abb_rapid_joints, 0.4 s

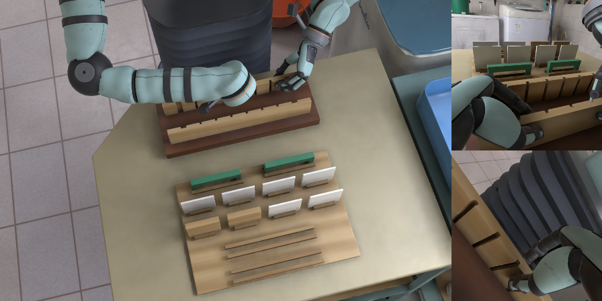R joints 64 25 -68 94 132 -111 -73, 329 1 60, 6 17 -98, -100 -6 -7, 7, tips 13 28 106, 18 49 106, 3 48 105. L joints 4 57 -41 132 23 -33 96, 332 110 61, 1 -77 -64, -100 0 -2, 7, tips 12 -29 104, 15 -47 105, 3 -48 104. Torso joints 255. Base. Camera 974 -102 1232, -39 4 -92, 22 97 -5
T_ROB_R: MoveAbsJ [64.1,24.7,-67.7,93.7,131.9,-111.4,-72.6], vmax, fine, tool0;
T_ROB_R: g_MoveTo 7.3;
T_ROB_R: Set_thumb [12.8,28.2,106.0];
T_ROB_R: Set_index [17.9,48.6,106.4];
T_ROB_R: Set_middle [2.9,47.6,105.2];
T_ROB_L: MoveAbsJ [3.9,56.6,-41.3,131.6,22.6,-32.6,96.5], vmax, fine, tool0;
T_ROB_L: g_MoveTo 6.6;
T_ROB_L: Set_thumb [12.2,-28.5,103.7];
T_ROB_L: Set_index [14.8,-47.3,105.2];
T_ROB_L: Set_middle [3.4,-48.1,104.4];
Set_torso [255.2];
Set_base [0.0,0.0,0.0];

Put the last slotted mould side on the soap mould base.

T_ROB_R: g_MoveTo 11.6;
T_ROB_R: Set_thumb [12.6,25.5,106.3];
T_ROB_R: Set_index [18.0,51.9,106.8];
T_ROB_R: Set_middle [2.8,50.1,105.6];
T_ROB_L: MoveAbsJ [4.0,56.7,-41.3,131.6,22.8,-32.6,96.5], vmax, fine, tool0;
T_ROB_L: g_MoveTo 10.8;
T_ROB_L: Set_thumb [12.3,-25.5,103.8];
T_ROB_L: Set_index [13.6,-48.5,105.3];
T_ROB_L: Set_middle [3.3,-51.0,104.4];
